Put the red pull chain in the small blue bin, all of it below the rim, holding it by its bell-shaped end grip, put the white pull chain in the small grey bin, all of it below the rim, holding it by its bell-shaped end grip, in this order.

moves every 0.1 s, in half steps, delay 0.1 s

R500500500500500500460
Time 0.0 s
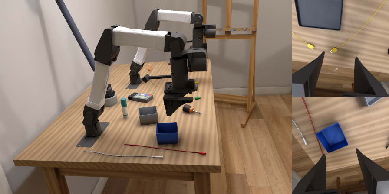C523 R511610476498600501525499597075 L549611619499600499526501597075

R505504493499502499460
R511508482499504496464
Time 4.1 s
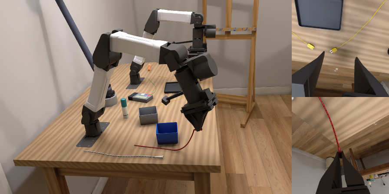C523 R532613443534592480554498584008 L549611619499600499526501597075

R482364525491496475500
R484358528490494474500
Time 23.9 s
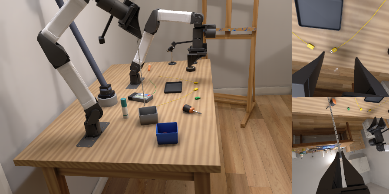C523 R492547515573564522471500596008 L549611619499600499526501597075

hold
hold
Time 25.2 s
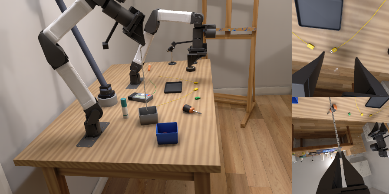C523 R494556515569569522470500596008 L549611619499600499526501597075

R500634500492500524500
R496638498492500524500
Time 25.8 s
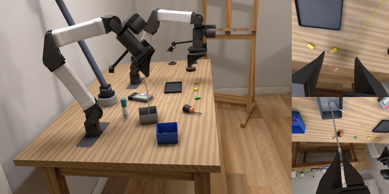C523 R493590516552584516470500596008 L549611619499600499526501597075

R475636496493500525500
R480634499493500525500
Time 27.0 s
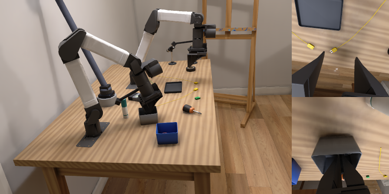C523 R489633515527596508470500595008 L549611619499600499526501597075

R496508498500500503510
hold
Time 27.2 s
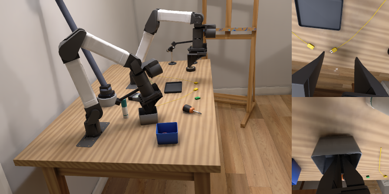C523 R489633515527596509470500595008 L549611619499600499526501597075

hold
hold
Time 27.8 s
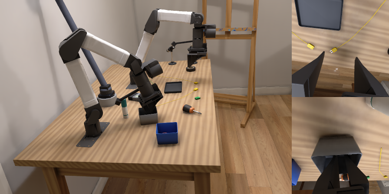C523 R489633515527596508470500595018 L549611619499600499526501597075

R499454496
R506416492500504500500
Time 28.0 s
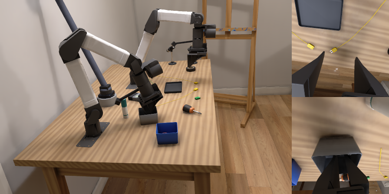C523 R488633514526596508470500596018 L549611619499600499526501597075

R518388484500508497500
R531382469502516496500
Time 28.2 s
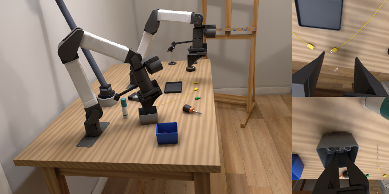C523 R488626514525597507471500596018 L549611619499600499526501597075

R538394450502522496500
R546412426501530499500
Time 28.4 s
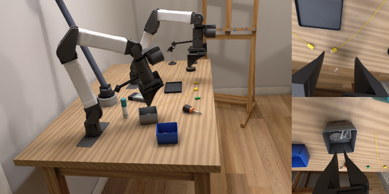C523 R491616511526596506476500597018 L549611619499600499526501597075

R556430409500538500500
R567452392501546501500
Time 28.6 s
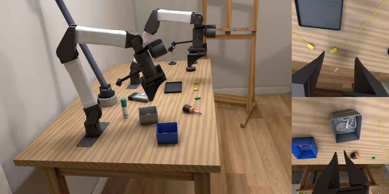C523 R495609505528596504486500599018 L549611619499600499526501597075

R571468385501548501500
R562482396501542501500
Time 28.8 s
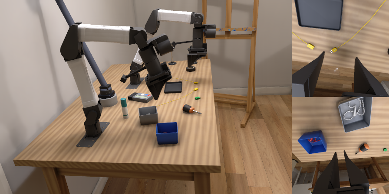C523 R501605496528596500500500600018 L549611619499600499526501597075

R548490422500532500500
R527496452
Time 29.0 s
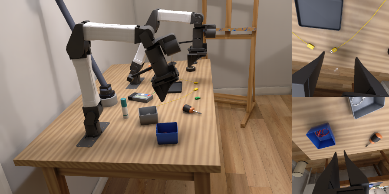C523 R506604489528596497509500600018 L549611619499600499526501597075

R513498475501510501500
hold
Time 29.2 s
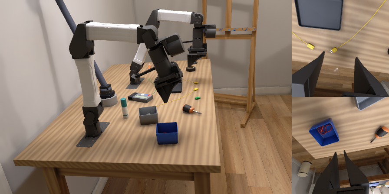C523 R509603484528596495516500599018 L549611619499600499526501597075

hold
R503500497500502500540
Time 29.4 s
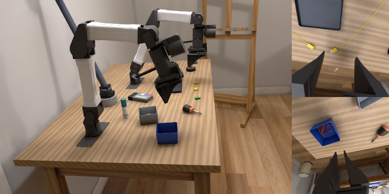C523 R509603483527596495517500599018 L549611619499600499526501597075

R503500497500502500540
R503500497500502500540
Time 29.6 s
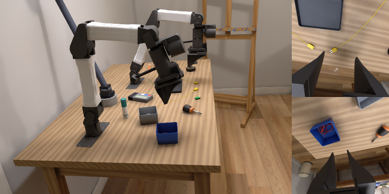C523 R509603483528596495517500599033 L549611619499600499526501597075

R503500497501502501521
hold
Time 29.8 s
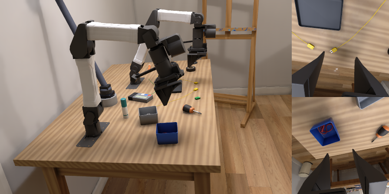C523 R509603483528596495517500599068 L549611619499600499526501597075

hold
R501498499500502500500
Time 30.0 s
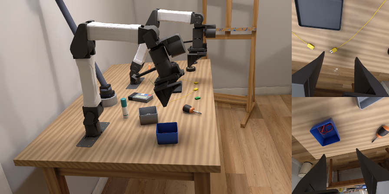C523 R509603483527596495517500599075 L549611619499600499526501597075

hold
hold
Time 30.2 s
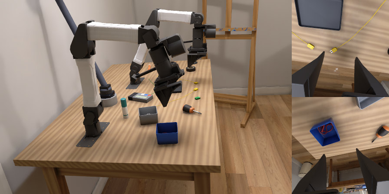C523 R509603483527596495517500599075 L549611619499600499526501597075

hold
hold
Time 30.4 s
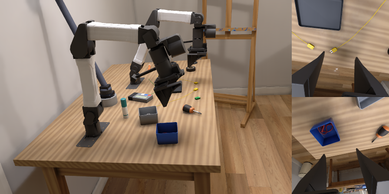C523 R509603483527596495517500599075 L549611619499600499526501597075

hold
hold
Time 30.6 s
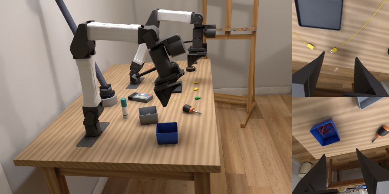C523 R509603483527596495517500599075 L549611619499600499526501597075

done
